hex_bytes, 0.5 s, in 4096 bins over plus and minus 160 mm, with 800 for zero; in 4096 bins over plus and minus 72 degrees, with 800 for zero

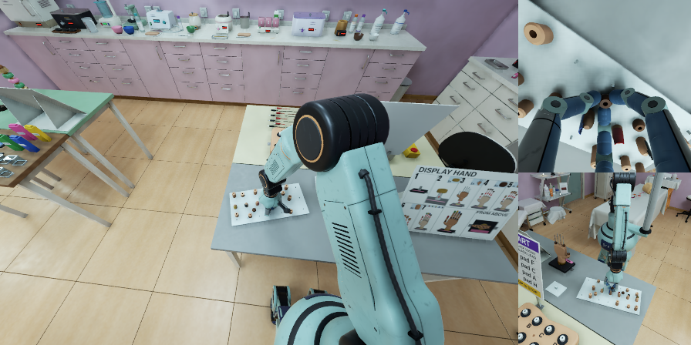R 46 738 337, 0 100 -1, -97 0 -24, 13, tips 0 -14 146, 14 8 146, -12 7 146. Base. Camera 763, 0 81 59, 100 0 0

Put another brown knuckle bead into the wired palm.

8B56114F27FF7FB87AFFF800800800800800800800800800800800800
